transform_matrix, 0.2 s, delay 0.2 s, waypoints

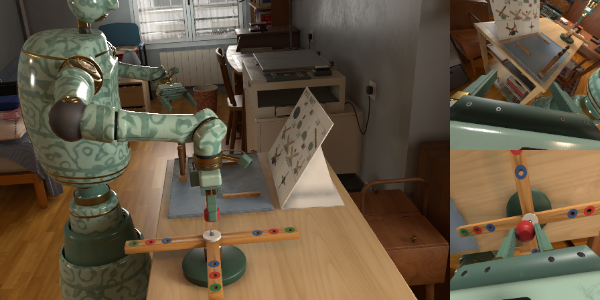R 385 -560 934, -1 1 -100, -3 -100 -1, 37. L 355 307 947, 41 -78 -47, -85 -51 11, 110. Base. Camera 320 -1533 1486, 10 92 -38, 99 -13 -6
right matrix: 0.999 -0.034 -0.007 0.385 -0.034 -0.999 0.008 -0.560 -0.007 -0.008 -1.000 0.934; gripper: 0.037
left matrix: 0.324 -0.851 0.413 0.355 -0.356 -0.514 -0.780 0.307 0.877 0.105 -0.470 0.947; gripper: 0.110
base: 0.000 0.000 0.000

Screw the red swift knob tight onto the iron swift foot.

right matrix: 0.998 -0.069 0.000 0.381 -0.069 -0.998 0.004 -0.574 -0.001 -0.004 -1.000 0.918; gripper: 0.000
left matrix: 0.323 -0.851 0.414 0.356 -0.357 -0.514 -0.780 0.307 0.876 0.105 -0.470 0.947
